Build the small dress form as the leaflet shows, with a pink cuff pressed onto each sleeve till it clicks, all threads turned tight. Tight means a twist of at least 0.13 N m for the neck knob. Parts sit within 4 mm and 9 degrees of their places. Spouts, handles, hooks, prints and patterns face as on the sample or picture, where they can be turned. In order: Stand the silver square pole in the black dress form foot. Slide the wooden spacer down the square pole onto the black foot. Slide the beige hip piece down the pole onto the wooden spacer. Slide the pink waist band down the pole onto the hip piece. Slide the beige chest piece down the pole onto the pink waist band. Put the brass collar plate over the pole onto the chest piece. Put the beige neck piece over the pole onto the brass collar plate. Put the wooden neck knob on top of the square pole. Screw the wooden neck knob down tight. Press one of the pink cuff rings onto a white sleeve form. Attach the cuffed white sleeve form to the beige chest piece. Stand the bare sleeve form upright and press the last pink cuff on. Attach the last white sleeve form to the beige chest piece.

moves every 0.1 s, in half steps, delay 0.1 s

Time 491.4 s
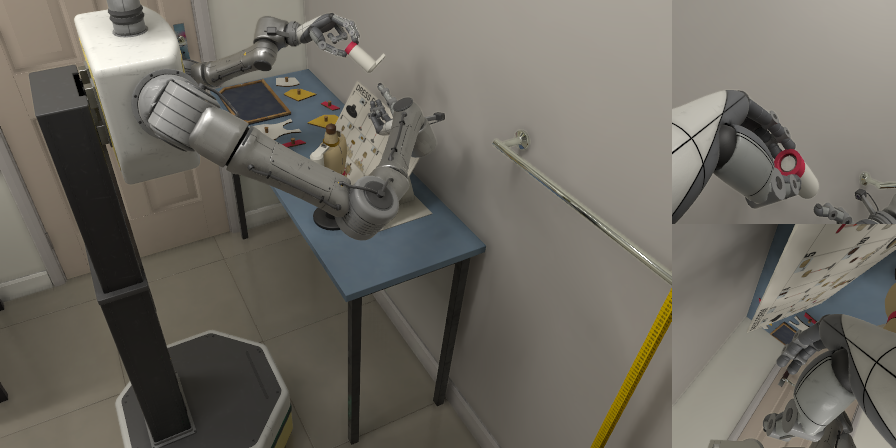C540 R527681612464453580482588544058t513514634i525588635m507588635r489544571e510674477 L506653625572539443434566463027t515470634i526427636m507427635r489454560e380693662

R488482523 L498550571502506487500t500480494
R492490507 L498532548501504490500t500480494
L498518524t500480494
L500506507t500480494
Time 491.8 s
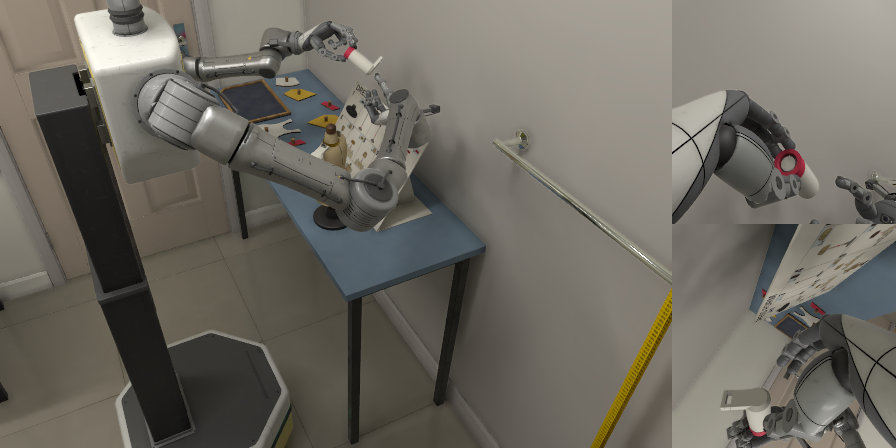C540 R525678618465451580479587545058t513514634i525588635m507588635r489544571e511674483 L506663640573533440439572467027t515470634i526427636m507427635r489454560e370686668

Lt500480494
Lt500480494
Lt500480494
Lt500480494
Lt500480494
R499498494 L500498493t500480494
